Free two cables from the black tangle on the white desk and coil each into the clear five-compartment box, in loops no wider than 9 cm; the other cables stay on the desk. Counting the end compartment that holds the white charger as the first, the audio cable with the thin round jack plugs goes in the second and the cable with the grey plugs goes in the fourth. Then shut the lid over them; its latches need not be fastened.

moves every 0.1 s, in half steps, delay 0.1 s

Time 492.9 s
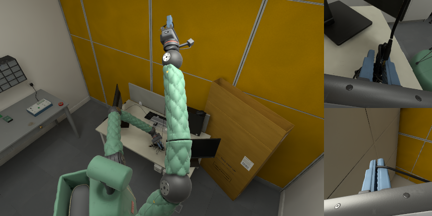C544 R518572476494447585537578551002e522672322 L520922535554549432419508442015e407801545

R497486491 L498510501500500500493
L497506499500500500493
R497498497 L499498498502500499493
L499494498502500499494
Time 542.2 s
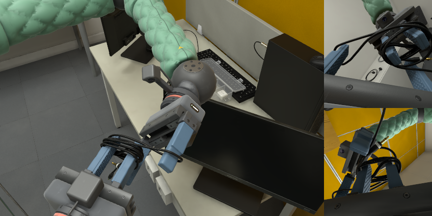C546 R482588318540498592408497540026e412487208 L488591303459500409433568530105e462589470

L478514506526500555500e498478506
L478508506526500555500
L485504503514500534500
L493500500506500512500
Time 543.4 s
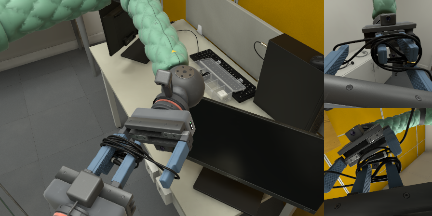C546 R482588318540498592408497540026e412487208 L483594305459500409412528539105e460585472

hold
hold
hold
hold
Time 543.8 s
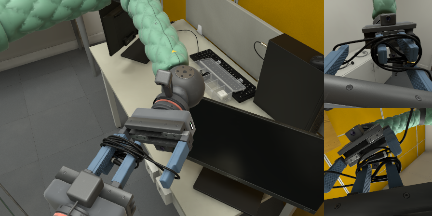C546 R482588318540498592408497540026e412487208 L484594305459500409412528539105e460585472

hold
L489498501508502516496
L481498505518502536490
L478496506522500547490
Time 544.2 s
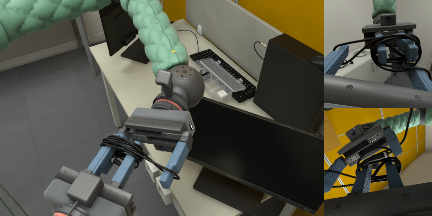C546 R482588318540498592408497540026e412487208 L482594305458500409411519541104e459584473

L478494506522500550500
L478490506524500551500
L481484505524500551497
L485480503522500550500
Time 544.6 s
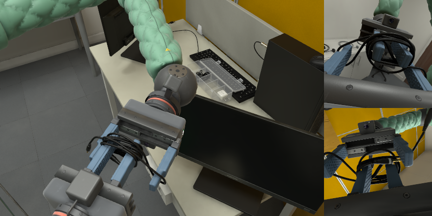C546 R482587318540498592408496540024e412487207 L479594307459501409411480540091e458580475

L489480501521500549495
L492484501520500543500
L493486500518500539500e505480494
L494490498512500524500
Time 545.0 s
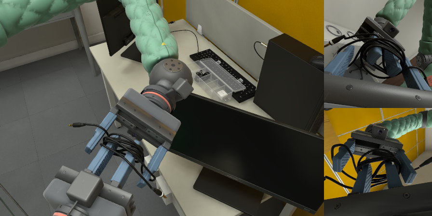C546 R482588318540498592408496540025e413487208 L477591308459500409424445534086e457576475

hold
hold
hold
hold
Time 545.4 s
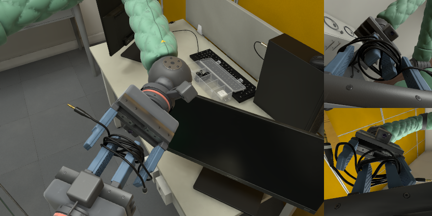C546 R482588318540498592408496540025e413487208 L477590307459500409428439533087e457575475

hold
hold
hold
L502498504507490498500
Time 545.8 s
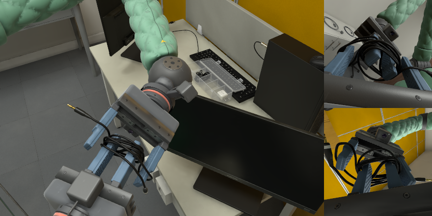C546 R482588318540498592408497540025e413487208 L477590307459500409428439533087e457575475

L508502506510482490512
L509506505494484462500
L508512496473494434516
L515514491462500418500
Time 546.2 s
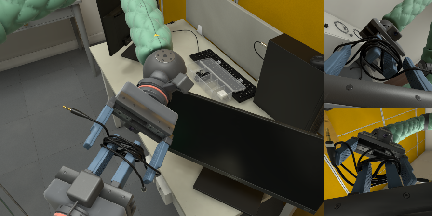C546 R482588318540498592408497540026e413487208 L479591308468505405415454526103e454577478

L518512486462504418500
L509504482476510443500
L495500481488514473497
L483496482498514493500e529500472
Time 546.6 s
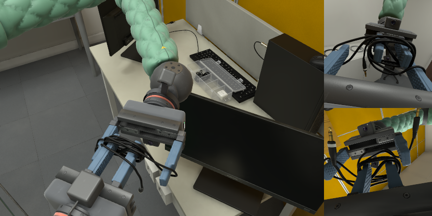C546 R482588318540498592408497540026e413487208 L482594306465500406406504535104e457584475

L481496485504512505492
L479492494512508524500
L480492503518502539497
L481490505522500547500
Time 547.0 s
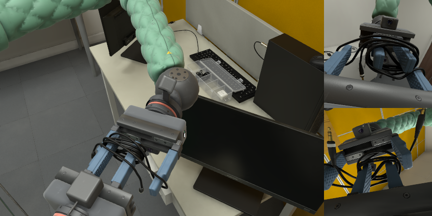C546 R482588318540498592408497540026e412487208 L479593304457500410410494543093e460582473

L484486505524500551496
L488484503526500555500
L492482501526498555490
L493482500526498555490
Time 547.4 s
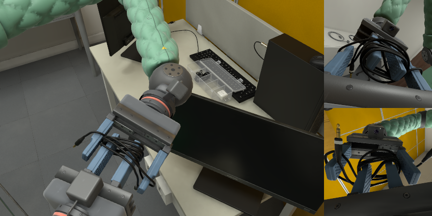C546 R482588318540498592408497540026e412487207 L476591305458499409420453538080e459578474

L496480499524500551492e505470494
L498480499523500548500
L501482498521500544500
L498488499514500528500
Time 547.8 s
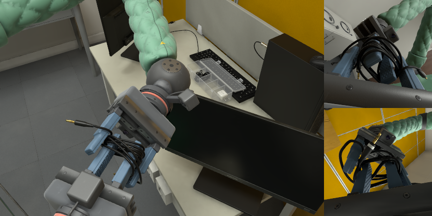C546 R482588318540498592408496540026e412488207 L476589306459499409440425528070e458573474

hold
hold
L497498498500500500503
L497498498
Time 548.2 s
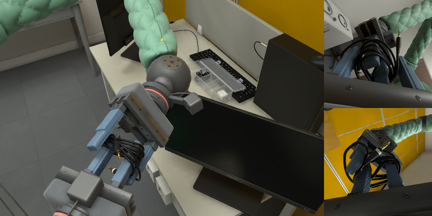C546 R482588318540498592408497540026e412488208 L476588306459500409450416523070e458571474

hold
hold
hold
hold
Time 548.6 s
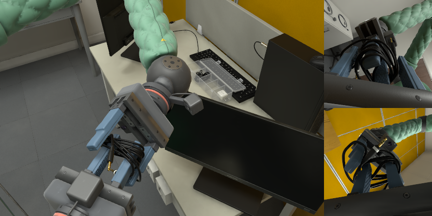C546 R482588318540498592408497540026e412488208 L476588306459499409450416523073e458571474

hold
hold
hold
hold
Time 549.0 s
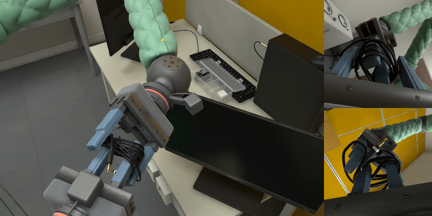C546 R482588318540498592408497540026e412488208 L476588306459499409450416523073e458571474

hold
hold
hold
hold
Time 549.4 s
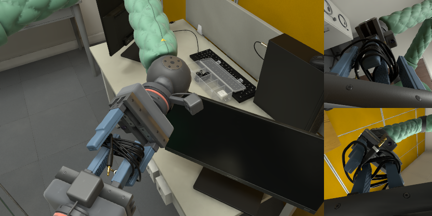C546 R482588318540498592408497540026e412488208 L476588306459499409450416523073e458571474

hold
hold
hold
hold
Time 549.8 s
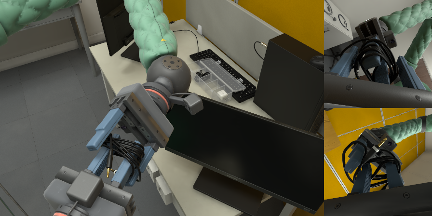C546 R482588318540498592408497540026e412488208 L476588306459499409450416523073e458571474

hold
hold
hold
hold
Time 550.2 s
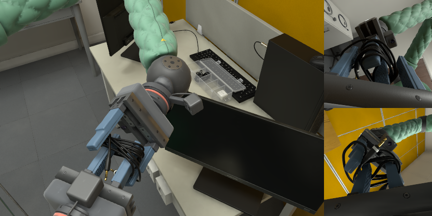C546 R482588318540498592408497540026e412488208 L476588306459499409450416523073e458571474

hold
hold
L498498496509500517492
L496500495519500535484
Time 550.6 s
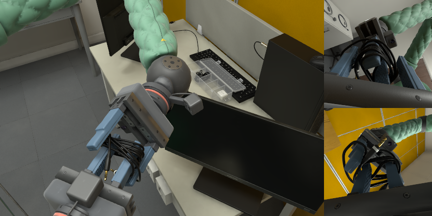C546 R482588318540498592408497540026e412488208 L476588306459499409450416523073e458571474

L496500495519500537500
R496496499502500501491 L496498495516500535490
R496496499502500504500e517514491 L498496496510500526490
R496496499502500507500e516522479 L497498498508500516495
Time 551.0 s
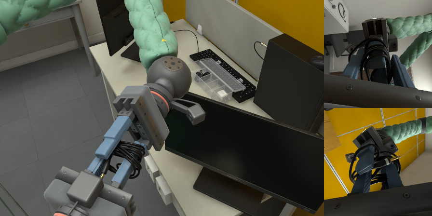C546 R482588318540498592408496540026e412488207 L476588305459500409474404512048e459569473

R497498498504500508497e515530471 L497498498
R497498498504500508500e510534470
L497496498500500500500
R496496499 L496498499
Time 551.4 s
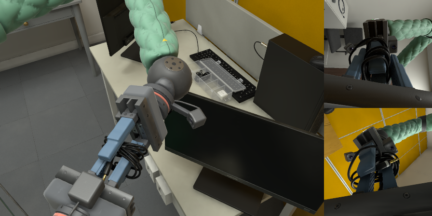C546 R482588318540498592409490540015e412492201 L477588305458500409481402508043e459567473

hold
hold
hold
hold
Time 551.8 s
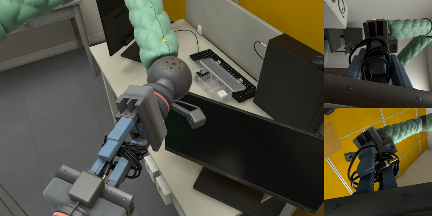C546 R482588318540499592409490540015e412492201 L477588305458500409481402508043e459567473

hold
R497496498502500501500e513520487 L497498498500500500497
R497496498502500504500e512530474 L496498499500500500496
R497496498502500504500e510534470 L496498499500500500509
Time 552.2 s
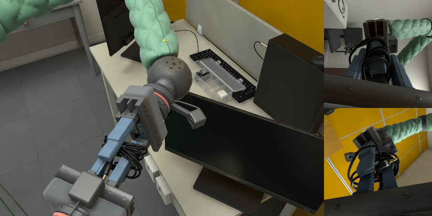C546 R482588318540498592409489540015e413494198 L477588305458500409481402508042e459567473

R497496498502500504500e509534472 L496498499500500500497
R495496496504500508500e508534471 L496498499
R494496495504498508500e507536468
R493496492500500497500e506536466
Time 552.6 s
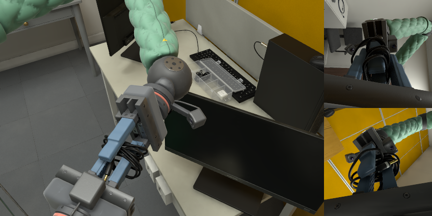C546 R482588318540499592409485540015e412498193 L477588305458500409482402508040e459567473

R495494491497500488500e505522484
R493496490500500497500e505514491
R493496492505500509500e506528476
R493496490503500502500e506526476
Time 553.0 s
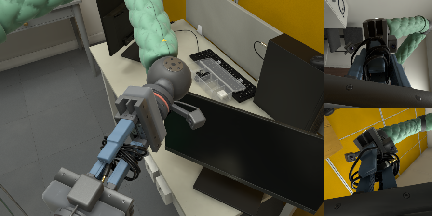C546 R482588317540499592409488539014e412501189 L476588304458500409482402508039e459567473

R493496487497500490500e504508495 L499500502498500499496
R493496487501500498500e501514488 L500498503498500499509
R493496490504500511500e501524478
R493496490500500503500e503516487 L498498503500500500497
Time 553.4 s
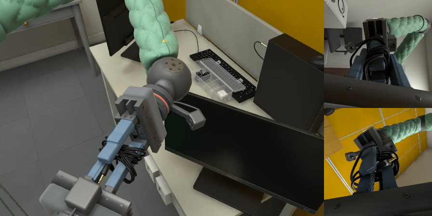C546 R481589316540498592409486539015e411504184 L476588304458500409482402508040e459567472

R493494490497500490500e504498505
R493496490501500498500e505502506
R493496492505500509500e503524482
R495496491502500501500e503524480
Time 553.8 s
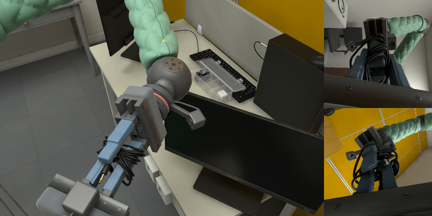C546 R481588314540499592409486539015e410504183 L476588305458500409482402508037e459567473

R494496488497500490500e504508495
R494496488500500497500e504518485
R492498491504500511500e502542464
R493498490502502504500e502532474
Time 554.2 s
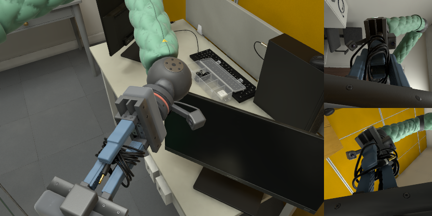C546 R480588313539499592409486539015e409508179 L476588305458500409482402508037e459567473

R493496490496502489500e505492514
R493496492496500489500e506480525
Re506492515
R495496496501500498500
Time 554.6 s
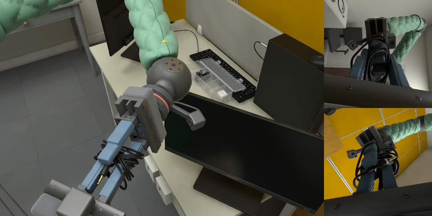C546 R480588312540499592409490539014e408505181 L476588305458500409482402508036e459567473

hold
hold
hold
hold
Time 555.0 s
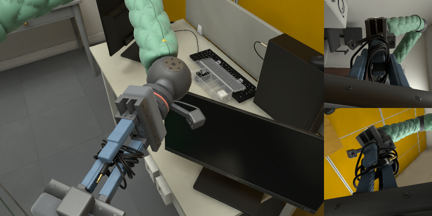C546 R480588312540498592409490539014e408505181 L476588305458500409482402508036e459567473

hold
hold
hold
hold
